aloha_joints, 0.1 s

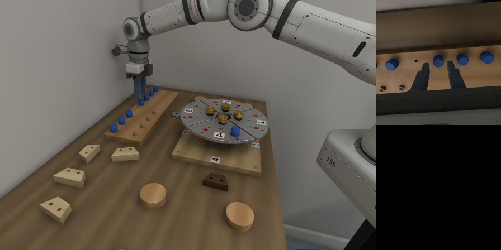R joints 36 69 41 0 71 -17, 666 -437 63, 0 0 -100, -32 -95 0, 32. Torso joints 554. Base. Camera 575 338 388, -10 -86 -51, -99 9 6
[0.626, 1.197, 0.715, 0.004, 1.232, -0.300, 0.29, 0.554, 0.000, 0.000, 0.000]

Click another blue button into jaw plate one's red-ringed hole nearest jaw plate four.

[0.625, 1.201, 0.714, 0.004, 1.227, -0.299, 0.29, 0.553, 0.000, 0.000, 0.000]
